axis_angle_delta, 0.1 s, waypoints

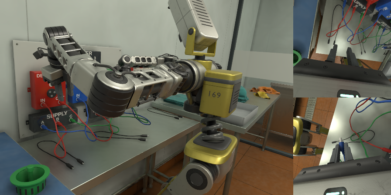R 393 48 204, -38 37 -85, 87 45 -19, 14. L 355 416 279, 26 -30 -92, 1 -95 31, 31. Base. Camera -264 831 460, 54 -81 -24, -82 -57 8

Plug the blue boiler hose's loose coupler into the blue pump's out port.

right position: 1.9 2.4 0.3; rotation: 0.00 0.05 -1.00 21.9; gripper: 0.0
left position: 0.0 0.0 0.0; rotation: 0.87 0.34 -0.35 0.2
base: 0.0 0.0 0.0
